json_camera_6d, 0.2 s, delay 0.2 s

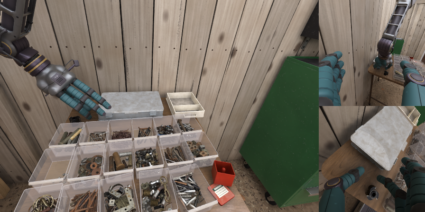R -328 9 735, 50 63 59, 69 11 -71, 130, tips 0 -42 232, 37 117 235, 0 117 235, -37 31 235. L -683 -176 529, 84 -20 50, 53 43 -73, 202, tips 0 120 232, 37 -117 234, 0 -117 234, -37 -117 234. Camera 477, 5 -83 -55
{"right": {"position": [-0.328, 0.009, 0.735], "rotation": [0.514, -0.766, 0.387, 0.694, 0.106, -0.712], "gripper": 0.130, "thumb": [0.000, -0.042, 0.232], "index": [0.037, 0.117, 0.235], "middle": [0.000, 0.117, 0.235], "ring": [-0.037, 0.031, 0.235]}, "left": {"position": [-0.683, -0.176, 0.529], "rotation": [0.074, -0.882, -0.466, 0.534, 0.429, -0.728], "gripper": 0.202, "thumb": [0.000, 0.120, 0.232], "index": [0.037, -0.117, 0.234], "middle": [0.000, -0.117, 0.234], "ring": [-0.037, -0.117, 0.234]}}

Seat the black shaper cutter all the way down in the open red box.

{"right": {"position": [-0.331, 0.001, 0.726], "rotation": [0.511, -0.767, 0.389, 0.697, 0.104, -0.710], "gripper": 0.131, "thumb": [0.000, -0.042, 0.232], "index": [0.037, 0.116, 0.235], "middle": [0.000, 0.116, 0.235], "ring": [-0.037, 0.031, 0.235]}, "left": {"position": [-0.683, -0.176, 0.529], "rotation": [0.074, -0.881, -0.467, 0.534, 0.430, -0.728], "gripper": 0.202, "thumb": [0.000, 0.120, 0.232], "index": [0.037, -0.117, 0.234], "middle": [0.000, -0.117, 0.234], "ring": [-0.037, -0.117, 0.234]}}
